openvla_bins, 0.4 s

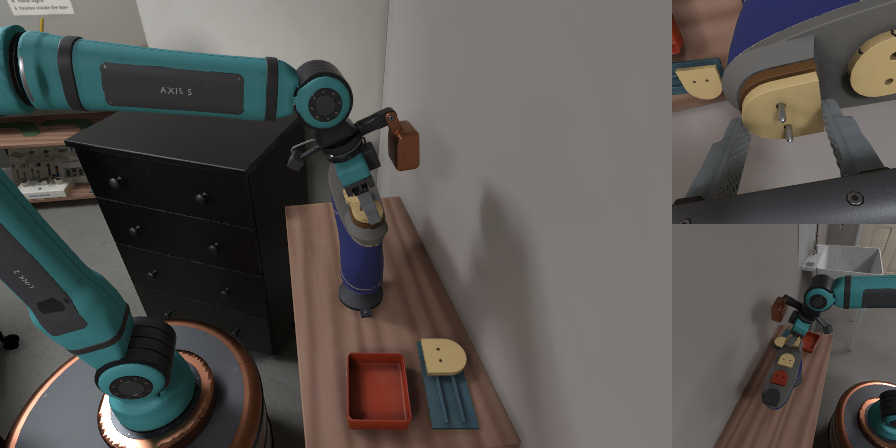R 61 -32 731, 37 71 60, -14 -60 79, 56. Camera 672, 0 -79 -61

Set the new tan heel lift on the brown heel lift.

128 128 128 128 128 128 164
